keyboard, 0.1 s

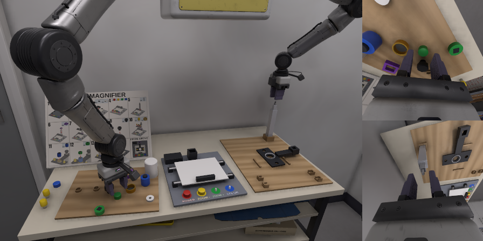R 475 330 1051, 0 100 0, 17 0 -99, 30. L -220 528 612, 0 100 0, -73 0 -68, 41. Base. Camera 584, 0 41 91, 100 -1 0

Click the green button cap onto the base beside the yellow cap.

L> a1 f2
